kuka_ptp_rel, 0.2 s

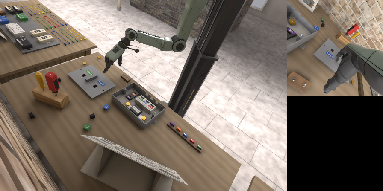R joints -8 -3 106 16 -68 -43, 535 120 106, 13 -12 -98, 70 72 0, 83, tips 19 -13 147, 20 125 148, 8 53 90, -13 48 80. Torso joints 831. Base. Camera 458 1078 835, -14 -69 -71, -99 2 17

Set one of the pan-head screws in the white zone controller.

PTP_REL {A1 0.06, A2 0.08, A3 -0.12, A4 0.06, A5 0.00, A6 -0.06}
GRIP(82.8)
SET_base({forward -48.6, left 0.0, turn_left -0.11})
